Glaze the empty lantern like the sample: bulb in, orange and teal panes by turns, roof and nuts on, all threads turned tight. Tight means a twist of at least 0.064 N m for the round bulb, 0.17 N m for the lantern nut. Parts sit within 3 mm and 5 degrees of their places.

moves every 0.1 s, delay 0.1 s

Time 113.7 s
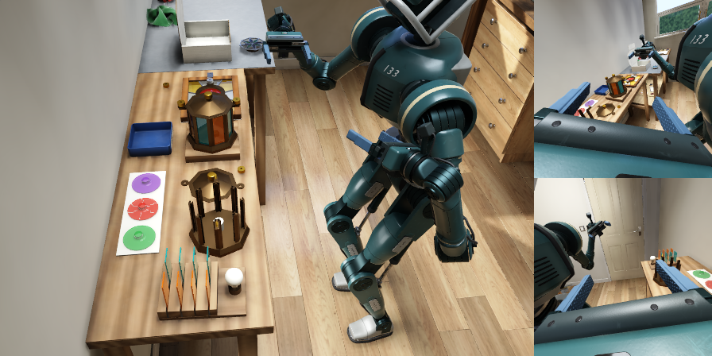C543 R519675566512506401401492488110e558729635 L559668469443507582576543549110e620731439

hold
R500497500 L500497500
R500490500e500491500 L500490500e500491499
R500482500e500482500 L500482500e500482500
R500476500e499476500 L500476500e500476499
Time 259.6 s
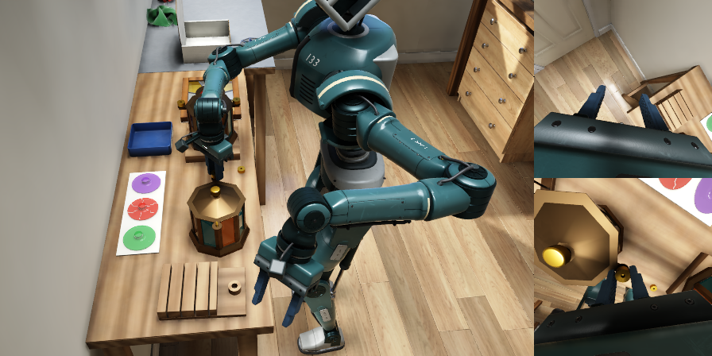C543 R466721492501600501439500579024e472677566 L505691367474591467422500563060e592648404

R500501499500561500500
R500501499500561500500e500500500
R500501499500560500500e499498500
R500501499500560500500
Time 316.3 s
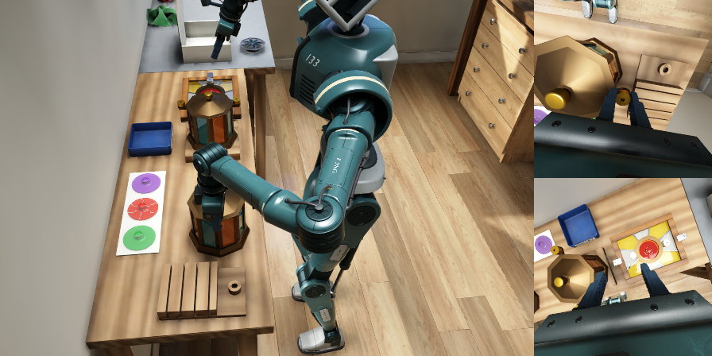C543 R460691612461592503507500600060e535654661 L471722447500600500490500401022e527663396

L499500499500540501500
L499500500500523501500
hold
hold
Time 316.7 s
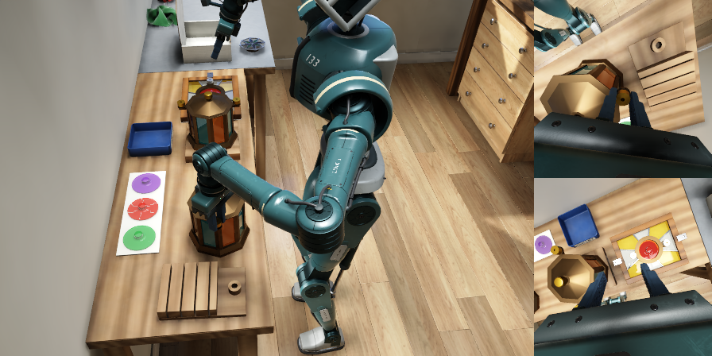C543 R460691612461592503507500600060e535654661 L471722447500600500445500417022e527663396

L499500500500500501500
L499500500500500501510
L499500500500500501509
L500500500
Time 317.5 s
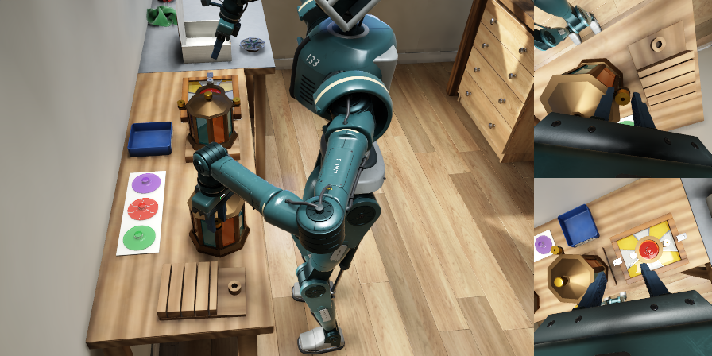C543 R460691612461592503507500600060e535654661 L471722447499600500448499415031e527663396

L500500500500449499500
L500500500500443499500
L500500500500440499500
L500500500501440499500
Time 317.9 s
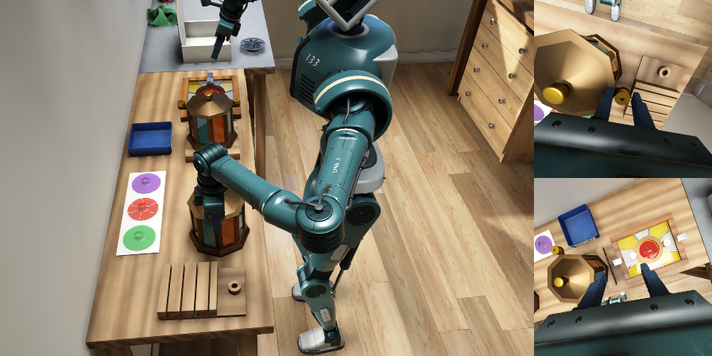C543 R460691612461592503507500600060e535653661 L471722447500600499520499402031e527662396

L500500500501440500500
L500500500500439500500e500499500
L500500500500439499500
L500500500501440499500
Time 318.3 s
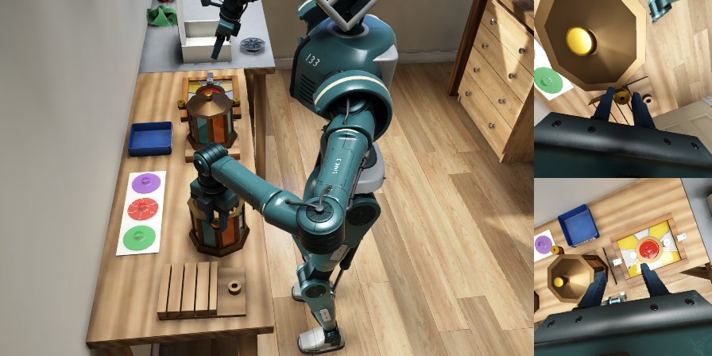C543 R460691612461592503507500600060e535653661 L471722447499600499588500452031e527663396

L500500500501440499500
L500500500500440499500
L500500500500439499500
L500500500500440499500e499497500
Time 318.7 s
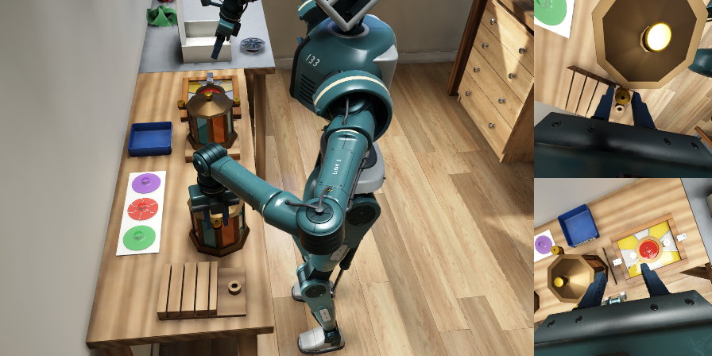C543 R460691612461592503507500600060e535653661 L471722447500600499593500536031e527664396

L500500500500440500500
L500500500500439500500
L500500500500439499500
L500500500501440499500
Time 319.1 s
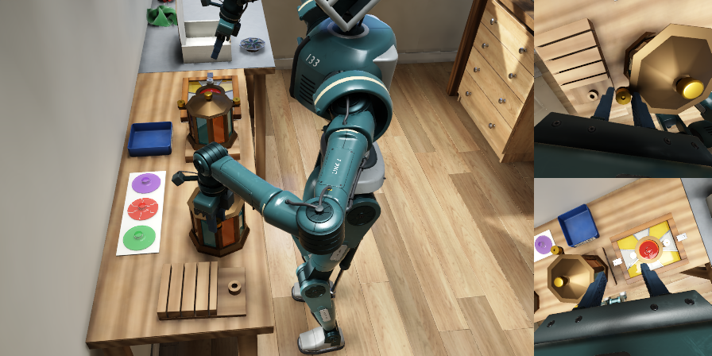C543 R460691612461592503507500600060e535654661 L471722447500600499532501595031e527663396

L500500500501440499500
L500500500500440499500
L500500500500439499500
L500500500500439499500
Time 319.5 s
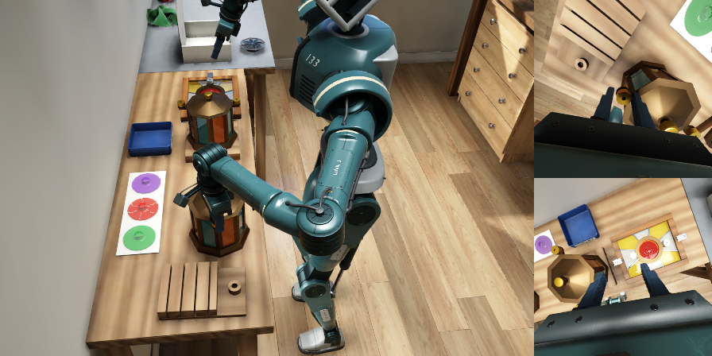C543 R460691612461592503507500600060e535654661 L471722447500600499449500586031e527664396

L500500500500440499500e499497500
L500500500500441499500
L500500500500449500500
L500500500500459500500
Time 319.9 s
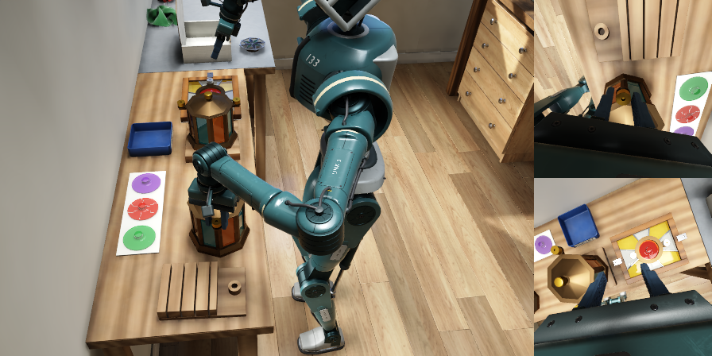C543 R460691612461592503507500600060e535653661 L471722447500600499402500517031e527664396

L500500500500472500500
L500500500500483500493
L500500500500492500500
L500500500500497500493
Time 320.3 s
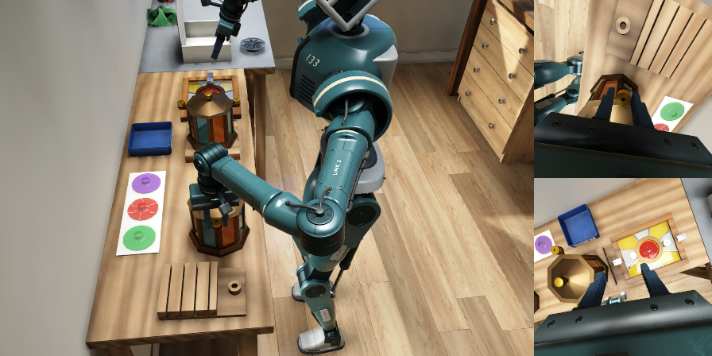C543 R460691612461592503507500600060e535654661 L471722447499600499402499481025e527664396

L500500500500500500493
hold
hold
L501500500500503500493
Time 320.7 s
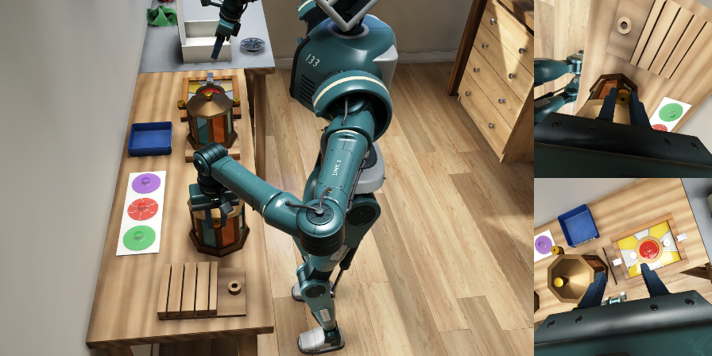C543 R460691612461592503507500600060e535654661 L471722447499600499402499480022e527665396

L501500500500520500500
L501500500500539500500
L501500500500552500500
L501500500500559501500
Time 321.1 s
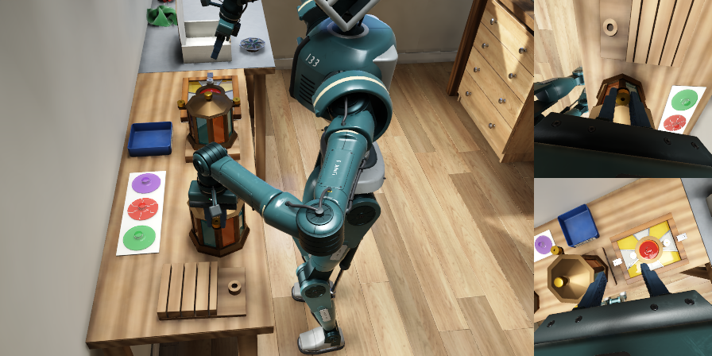C543 R460691612461592503507500600060e535654661 L471722447500600499401500517022e527665396

L501500500500562501500
L501500500500562501500
L501500500500562501500e501497499
L501500500500563501500
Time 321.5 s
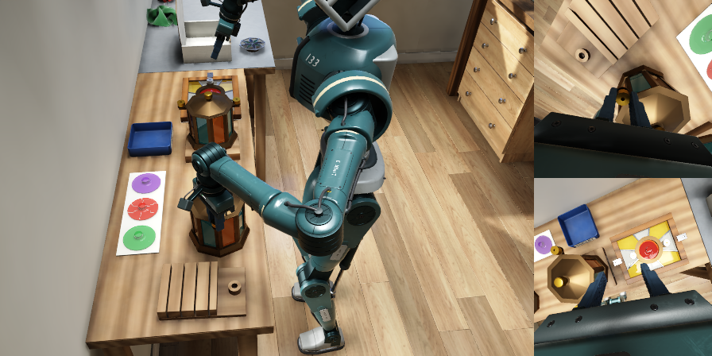C543 R460691612461592503507500600060e535654661 L471722447500600500449501586022e527665396

L501500499500563502500
L502500499500563502500
L502500499500562501500
L502500499499562501500e501496499
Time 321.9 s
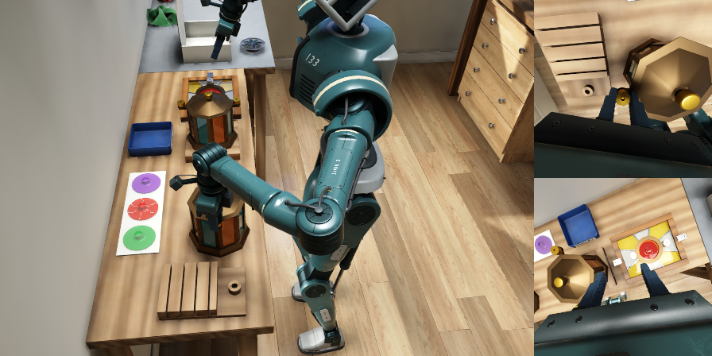C543 R460692612461592503507500600060e535653661 L471722447500600500536501593022e527664396

L501500499499562501500
L501500498499563501500
L501500498499563501500
L501500498499562501500
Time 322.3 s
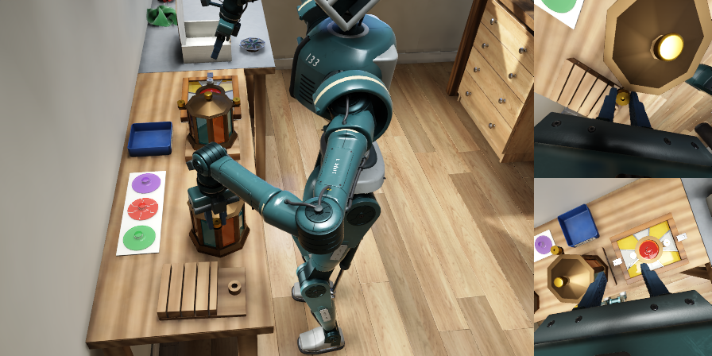C543 R460691612461592503507500600060e535653661 L471722447500600500595500531022e527663396

L501500498499562501500
L501500498499562502500
L500500498499562502500e501496499
L500500498499563502500
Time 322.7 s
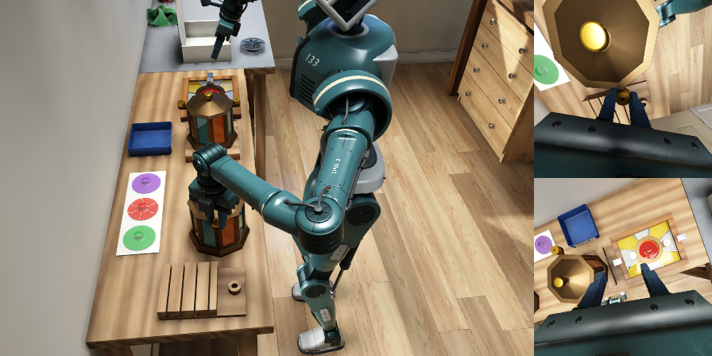C543 R460691612461592503507500600060e535653661 L471722447500600500590500456022e527664396

L500500498500563501500
L500500499500562501500
L500500499500562501500
L500500499500560502500
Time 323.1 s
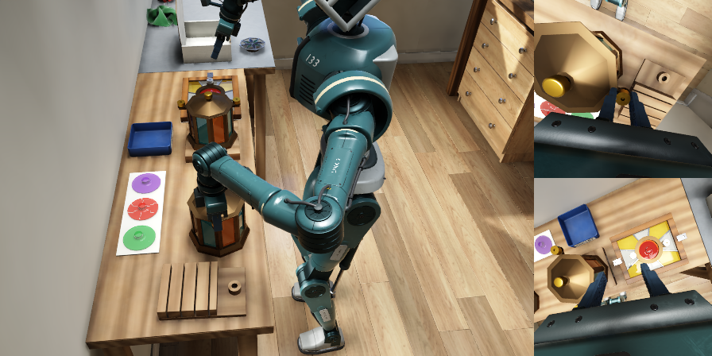C543 R460691612461592503507500600060e535654661 L471722447500600499511499401022e526663396

L500500499500552502500
L500500499500541501500e501495499
L500500499500523501500
hold
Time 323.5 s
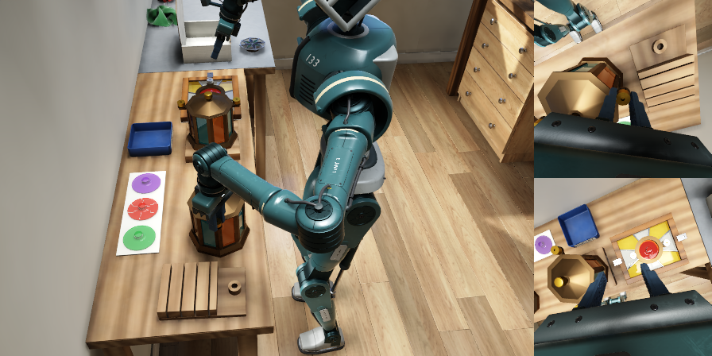C543 R460691612461592503507500600060e535654661 L471722447500600500446500416022e527662396

L500500499500501500500
hold
hold
L500500500500500500510
L500500500500500500509
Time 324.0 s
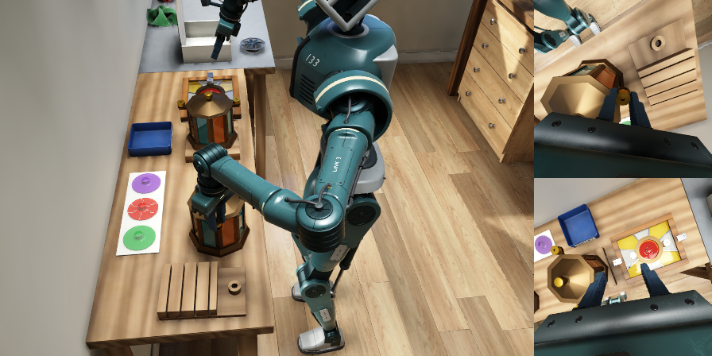C543 R460691612461592503507500600060e535653661 L471722447500600500443500418022e527662396

hold
L500500500
L500500500500496500500
L500500500500480500500
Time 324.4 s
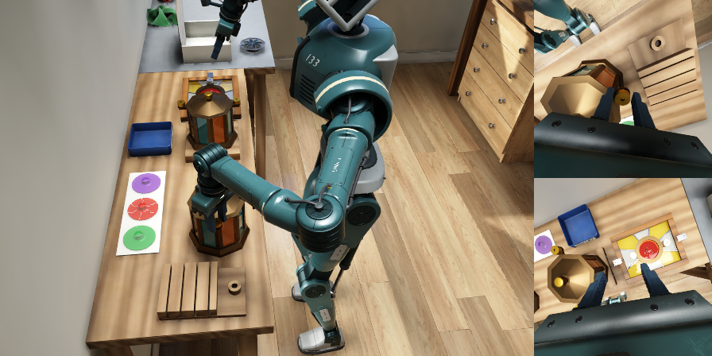C543 R460691612461592503507500600060e535653661 L471722447500600500443499418031e527662396

L500500500500461500500
L500500500500448499500
L500500500500442499500
L500500500500439499500
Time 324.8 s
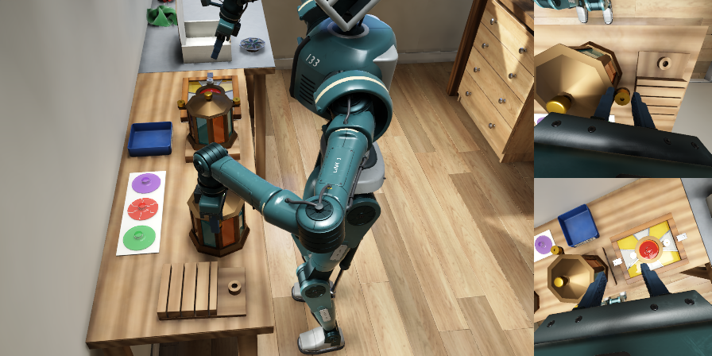C543 R460691612461592503507500600060e535653661 L471722447500600499498499400031e527662396

L500500500500439499500
L500500500501438499500
L500500500501438500500
L500500500500438500500e501497499
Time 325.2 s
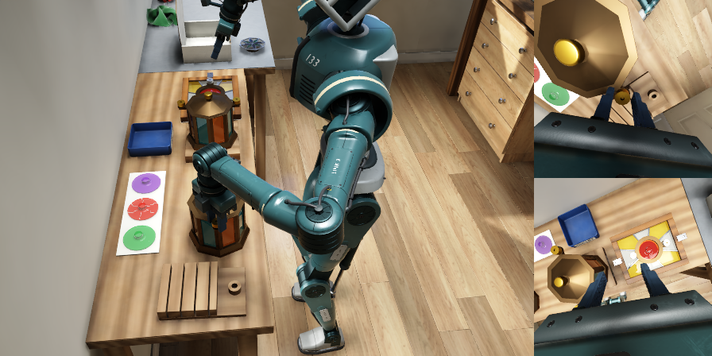C543 R460691612461592503507500600060e535653661 L471722447500600499576500436031e527663396

L500500500500439499500
L500500500501439499500
L500500500501439499500
L500500500500438499500
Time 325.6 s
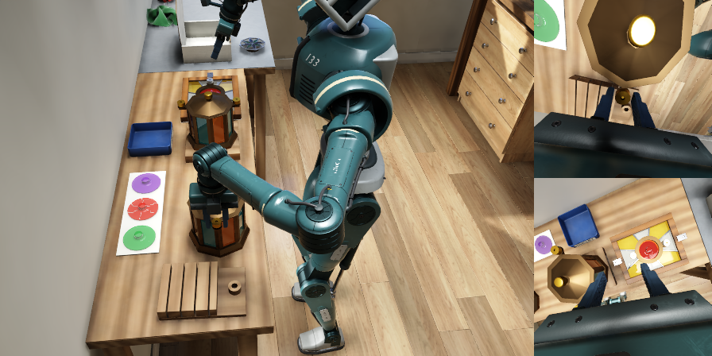C543 R460691612461592503507500600060e535653661 L471722447500600500598500518031e527663396

L500500500500438499500
L500500500500438499500
L500500500500439499500
L500500500500439500500
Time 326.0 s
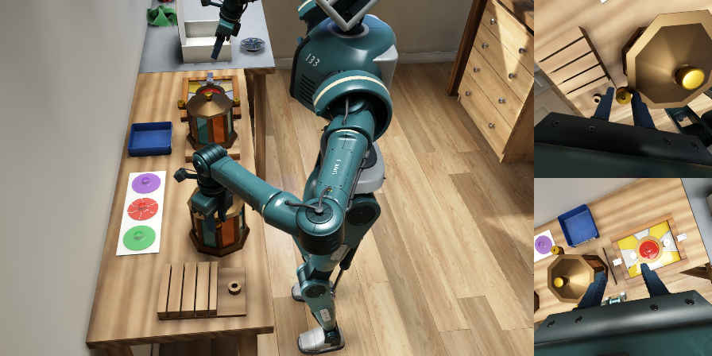C543 R460691612461592503507500600060e535653661 L471722447500600499548501588031e527664396

L500500500500438500500e500498500
L500500500500438499500
L500500500501440499500
L500500500501448499500
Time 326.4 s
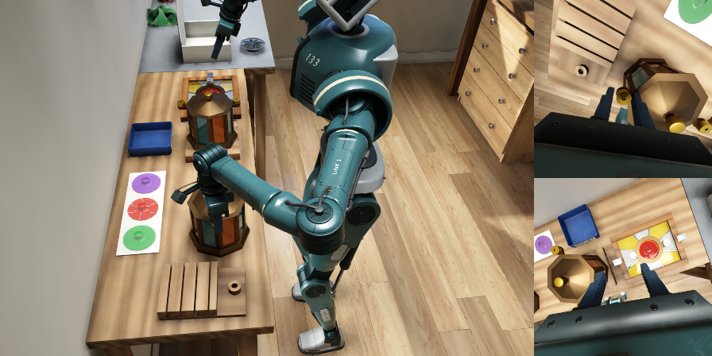C543 R460691612461592503507500600060e535653661 L471722447500600499472501596031e527664396

L500500500500458500500
L500500500500471500500
L500500501500483500493
L500500500500492500500
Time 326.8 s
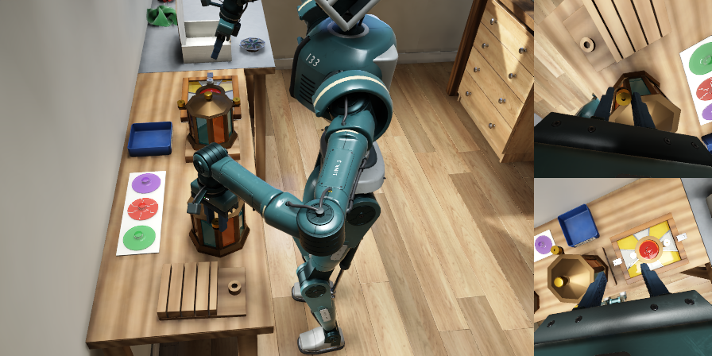C543 R460691612461592503507500600060e535653661 L471722447499600499422500562031e527665396

L500500500500498500493
L500500500500500500493
hold
hold
L500500499500503500493
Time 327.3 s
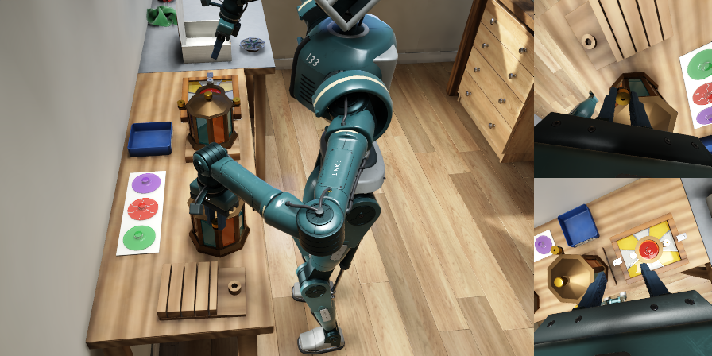C543 R460691612461592503507500600060e535653661 L471722447499600500417500556022e527665396

L500500499500519500500
L501500499500537500500
L501500499499551500500
L501500499499558501500e499496500
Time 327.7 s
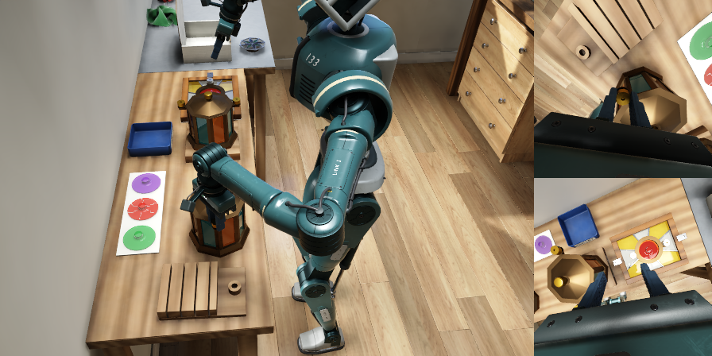C543 R460691612461592503507500600060e535653661 L471722447500600500442500581022e527665396

L500500499499560501500
L500500499500560501500
L501500499500560501500
L501500499500560501500
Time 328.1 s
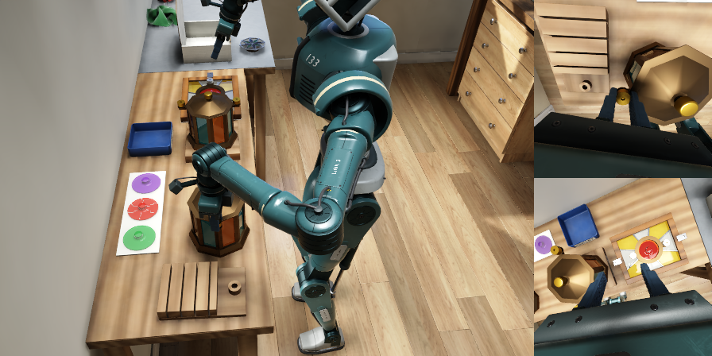C543 R460691612461592503507500600060e535654661 L471722447500600500523500597022e527664396

L501500499500560501500
L500500499500560501500
L500500499500561502500e500495500
L500500499500561502500
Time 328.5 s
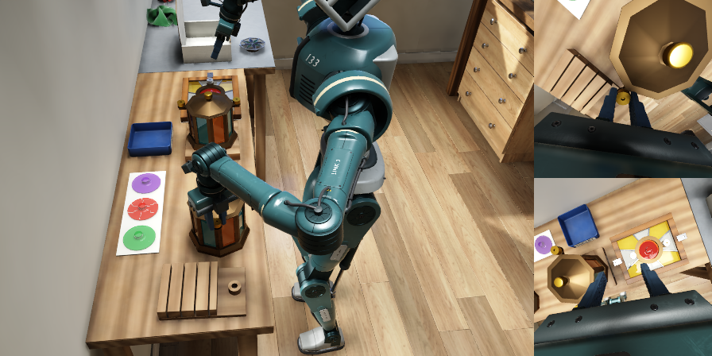C543 R460691612461592503507500600060e535654661 L471722447501600500589500546022e527664396

L500500499499560502500
L500500499499560501500
L500500499499560501500
L500500499500560501500
